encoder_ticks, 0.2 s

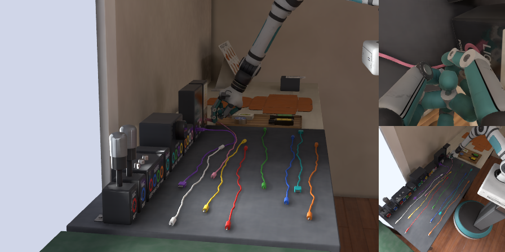R joints 31 68 81 -112 -16 157, 686 -305 34, 49 0 -87, 28 -95 15, 17, tips 0 16 121, 14 -6 146, 8 10 146, 17 -12 100, 23 8 78. Torso joints 813. Base. Camera 360 1984 519, 19 -96 -21, -98 -19 0
2404,2817,2965,770,1866,3829,17,0,16,121,14,-6,146,8,10,146,17,-12,100,23,8,78,813,0,0,2048

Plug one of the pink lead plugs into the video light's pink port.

2403,2817,2960,753,1864,3848,23,0,28,100,9,2,143,9,2,142,12,-17,93,20,6,93,813,0,0,2048
